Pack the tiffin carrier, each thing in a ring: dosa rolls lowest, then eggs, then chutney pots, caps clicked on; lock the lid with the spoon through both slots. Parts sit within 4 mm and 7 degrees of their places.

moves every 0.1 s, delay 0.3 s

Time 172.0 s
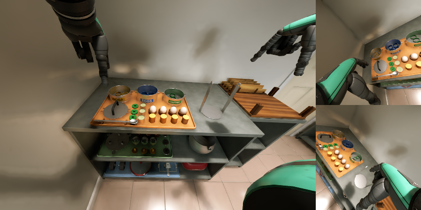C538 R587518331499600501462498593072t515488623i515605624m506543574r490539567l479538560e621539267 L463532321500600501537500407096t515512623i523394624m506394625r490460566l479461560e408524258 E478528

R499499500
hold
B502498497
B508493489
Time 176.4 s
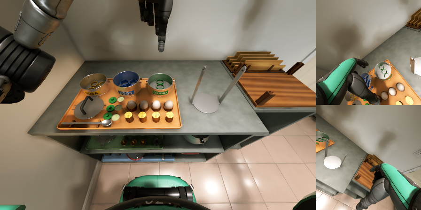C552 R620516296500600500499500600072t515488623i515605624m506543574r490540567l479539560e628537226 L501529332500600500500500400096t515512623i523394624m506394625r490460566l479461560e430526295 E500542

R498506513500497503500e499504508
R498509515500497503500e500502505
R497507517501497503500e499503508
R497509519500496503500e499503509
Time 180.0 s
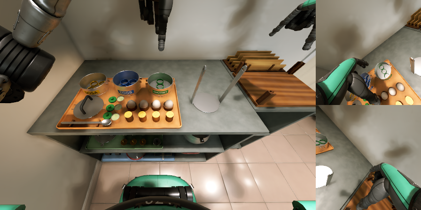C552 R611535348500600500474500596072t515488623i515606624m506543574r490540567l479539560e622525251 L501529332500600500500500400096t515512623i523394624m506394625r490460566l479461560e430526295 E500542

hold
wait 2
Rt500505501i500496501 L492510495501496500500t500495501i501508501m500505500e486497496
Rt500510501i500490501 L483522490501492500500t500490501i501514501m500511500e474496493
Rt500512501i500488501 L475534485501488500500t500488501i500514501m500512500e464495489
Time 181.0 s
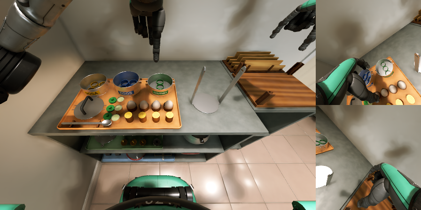C552 R611535348500600500474500596058t515497624i516595625m506543574r490540567l479539560e622525252 L496537329500600501510501401082t515503624i524408626m506404625r490460566l479461560e421525293 E500542

Rt501526497i501476497m500500498r500500497l500500498 L468543481501484501500t500495500i500505500m500505500e476487484
Rt500502500i500497500m500500501r500500499l500500499 L468543481501484501500t500497500i500504500m500505500e479484484
Rt500506499i500494499m500500501 L469543481501485501500t500501500i500501500m500501500e484485486
Rt499492501i499509501r500500501l500500501 L473537484502486500500t500489499i499505499m500507499r500500499l500500499e491490490
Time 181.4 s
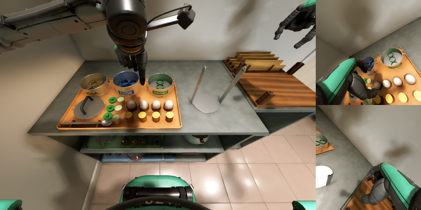C552 R611535348500600500474500596035t515512624i516581625m506543574r490540566l479539560e622525251 L483555321499600504532504405053t515487624i524420626m506418625r490460566l479461560e407521286 E500542

Rr500500501 L478532486501487500500t500499500i500501500m500502500r501500500e495503496
L485527491500492501500t500493499i500504499m500504499r500500499e495509499
Rt500498500 L492523495500497501500t500503500i500499500m501498500r500500501e499510501
L497514498l500500501
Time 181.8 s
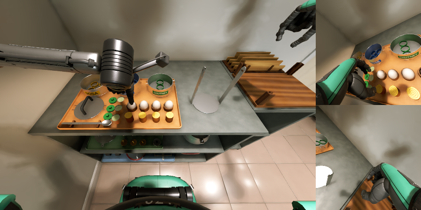C552 R611535348500600500474500596023t515520624i516572625m506543574r490540565l478539559e623525252 L470573314497600506551506414046t515484624i524423625m506423625r490460566l479461560e400516280 E500542

R500500499 L499506499m500498501
hold
Lr500500499
L500499500
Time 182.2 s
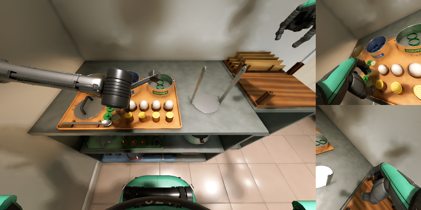C552 R611535348500600500474500596029t515516624i515577625m506543574r490540566l478539559e623525251 L466582311496600506557507419042t515481624i523425625m507424625r490460566l479461559e399519280 E500542

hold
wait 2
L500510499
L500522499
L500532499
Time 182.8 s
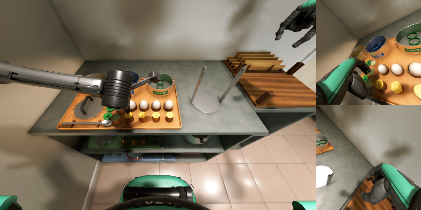C552 R611535348500600500474500596029t515516624i515577625m506543574r490540566l478539559e623525251 L466582311496600506557507418044t515483624i523424625m506424626r490460566l479461560e399519280 E500542

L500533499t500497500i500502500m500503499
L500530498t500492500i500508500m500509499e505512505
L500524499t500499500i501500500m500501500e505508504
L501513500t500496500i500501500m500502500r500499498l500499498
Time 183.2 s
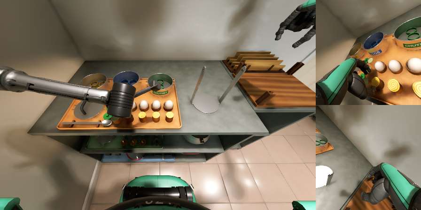C552 R611535348500600500474500596029t515516624i515577625m506543574r490540566l478539559e623525251 L466590311496600506557507418044t515483624i523424625m506424626r490460566l479461560e400523281 E500542

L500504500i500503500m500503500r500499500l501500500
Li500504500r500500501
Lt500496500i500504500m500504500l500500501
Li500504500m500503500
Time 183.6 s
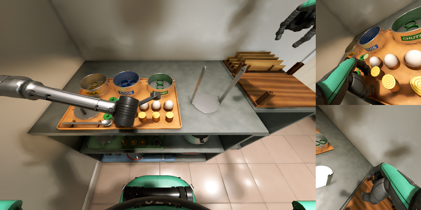C552 R611535348500600500474500596029t515516624i515577625m506543574r490540566l478539559e622525251 L466600311496600506557507418036t515478624i524427625m506428625r490460565l478461559e402527283 E500542

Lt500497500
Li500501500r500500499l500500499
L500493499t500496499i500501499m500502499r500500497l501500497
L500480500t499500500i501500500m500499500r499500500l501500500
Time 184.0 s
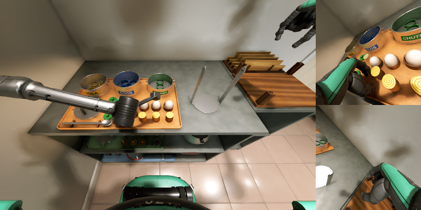C552 R611535348500600500474500596029t515516624i515577625m506543574r490540566l478539559e623525251 L466600311496600506557507418026t515474624i524433625m506434625r490460566l478461560e402527283 E500542

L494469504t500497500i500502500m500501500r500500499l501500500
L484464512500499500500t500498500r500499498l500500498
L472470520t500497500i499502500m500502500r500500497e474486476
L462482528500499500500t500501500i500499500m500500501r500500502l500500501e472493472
